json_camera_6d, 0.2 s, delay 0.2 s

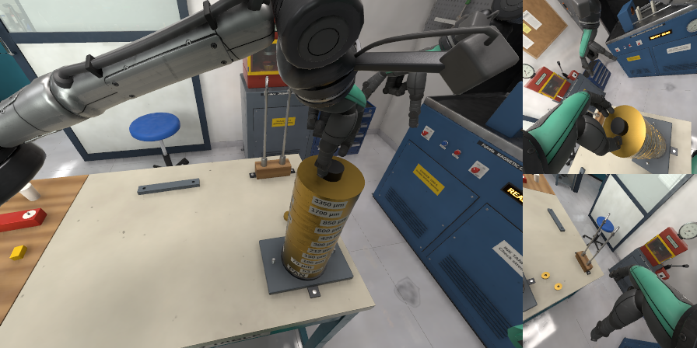R 271 -136 471, -1 74 67, -64 -52 57, 96, tips 15 -12 123, 24 105 124, 6 106 125, -10 40 66, -21 39 60. L 107 -25 330, 2 72 69, -57 57 -59, 46, tips 15 -17 124, 23 -77 125, 7 -78 125, -10 -40 66, -22 -39 59. Base. Camera 1321, 2 -74 -68
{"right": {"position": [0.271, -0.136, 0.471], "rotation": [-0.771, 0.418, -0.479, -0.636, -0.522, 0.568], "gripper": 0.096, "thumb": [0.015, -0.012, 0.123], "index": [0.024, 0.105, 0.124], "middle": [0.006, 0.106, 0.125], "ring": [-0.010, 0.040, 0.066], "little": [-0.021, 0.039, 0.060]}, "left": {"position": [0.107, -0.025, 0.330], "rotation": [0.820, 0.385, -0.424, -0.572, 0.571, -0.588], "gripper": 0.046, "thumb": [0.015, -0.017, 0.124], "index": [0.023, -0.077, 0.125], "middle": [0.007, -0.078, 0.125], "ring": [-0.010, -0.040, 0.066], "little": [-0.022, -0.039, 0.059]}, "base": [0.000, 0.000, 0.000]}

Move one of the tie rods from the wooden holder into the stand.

{"right": {"position": [0.271, -0.136, 0.471], "rotation": [-0.771, 0.419, -0.479, -0.636, -0.522, 0.568], "gripper": 0.096, "thumb": [0.015, -0.012, 0.123], "index": [0.024, 0.105, 0.124], "middle": [0.005, 0.106, 0.125], "ring": [-0.010, 0.041, 0.066], "little": [-0.021, 0.038, 0.061]}, "left": {"position": [0.059, -0.057, 0.349], "rotation": [0.873, 0.291, -0.390, -0.483, 0.620, -0.618], "gripper": 0.030, "thumb": [0.015, -0.028, 0.123], "index": [0.023, -0.070, 0.125], "middle": [0.006, -0.070, 0.124], "ring": [-0.010, -0.041, 0.065], "little": [-0.021, -0.039, 0.058]}, "base": [0.000, 0.000, 0.000]}
